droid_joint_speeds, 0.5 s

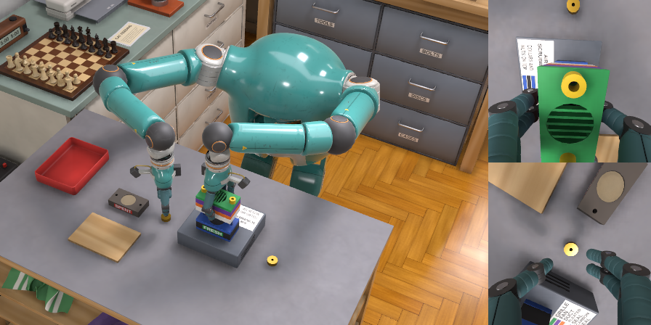R joints 117 68 -73 98 101 -94 -149, 532 -191 71, 0 0 -100, -90 -44 0, 46, tips 0 -32 145, 12 31 146, -12 31 146. L joints 134 32 -80 66 107 -97 -125, 553 -33 133, 0 1 -100, 99 -15 0, 48, tips 0 33 145, 12 -32 147, -12 -32 146. Torso joints 369. Base. Camera 1637 357 1366, -70 -21 -68, -32 95 3

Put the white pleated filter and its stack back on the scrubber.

[-0.01, 0.00, 0.00, 0.00, 0.00, 0.01, 0.00, 0.64, 0.000, 0.000, 0.000, 0.000, 0.000, 0.000, 0.000, 0.000, 0.000, -0.03, 0.01, -0.05, 0.05, 0.00, 0.07, 0.02, 0.74, 0.000, 0.000, 0.000, 0.000, 0.000, 0.000, 0.000, 0.000, 0.000, 0.002, 0.000, 0.000, 0.000]
